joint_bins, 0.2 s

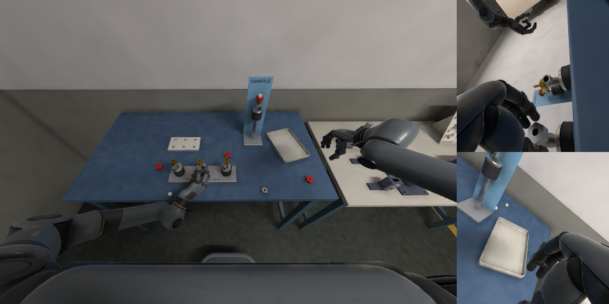R joints -19 94 -2 124 55 -41 47, 501 -400 223, 0 1 -100, 100 0 0, 43, tips 16 17 123, 26 77 124, 6 76 124, -13 40 67. L joints 23 51 -81 79 -113 -71 104, 487 131 90, 100 0 0, 0 84 -54, 36, tips 17 -21 124, 26 -73 125, 6 -73 125, -13 -40 67. Torso joints 799. Base. Head 0 52. Camera 125 0 697, 62 0 -79, 0 -100 0

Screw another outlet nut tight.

128 128 128 128 128 128 128 114 128 128 128 128 128 128 128 128 128 128 128 128 128 128 128 128 128 128 128 60 128 126 128 128 132 128 128 132 128 128 128 128 128 128 128 128 128 128
